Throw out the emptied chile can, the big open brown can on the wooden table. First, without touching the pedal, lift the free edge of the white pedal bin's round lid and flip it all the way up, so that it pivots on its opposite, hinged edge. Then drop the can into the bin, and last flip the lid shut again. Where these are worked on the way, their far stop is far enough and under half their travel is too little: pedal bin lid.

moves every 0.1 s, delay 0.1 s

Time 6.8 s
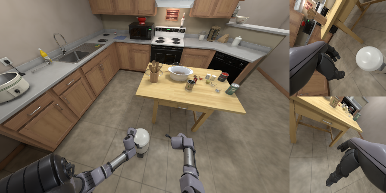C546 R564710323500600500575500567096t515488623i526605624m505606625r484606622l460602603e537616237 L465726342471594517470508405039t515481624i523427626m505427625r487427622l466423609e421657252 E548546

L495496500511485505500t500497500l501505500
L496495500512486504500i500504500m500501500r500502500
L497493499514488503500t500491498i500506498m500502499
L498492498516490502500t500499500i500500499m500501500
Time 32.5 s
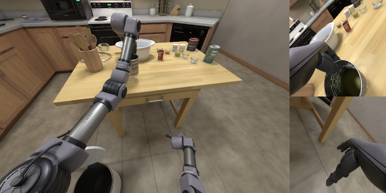C546 R564710323500600500575500567096t515488623i526605624m505606625r484606622l460602603e537615237 L477571414500600497476497403000t514458623i521448626m505446623r489450621l471450609e461576333 E548546

B441455536
B440453537
Lt506475488i498521490r500501500 B441454537
B442454537
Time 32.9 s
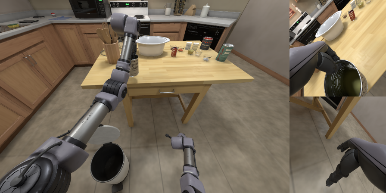C546 R564710323500600500575500567096t515488623i526605624m505606625r484606622l460602603e536615235 L477571414500600497476497403000t514458623i521448626m505446623r489450621l471450609e459576329 E548546

B443455535
B444456535
Lr500503499 B446458534
B449460532
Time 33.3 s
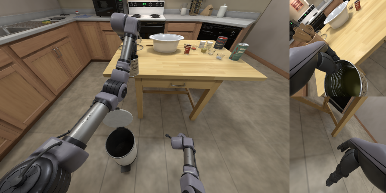C546 R564710323500600500575500567096t515488623i526605624m505606625r484606622l460602603e537615238 L477571414500600497476497403000t515459623i521448626m505446623r489450621l471450609e461576334 E548546

B451462530
B455465528
B457467527
B462471523
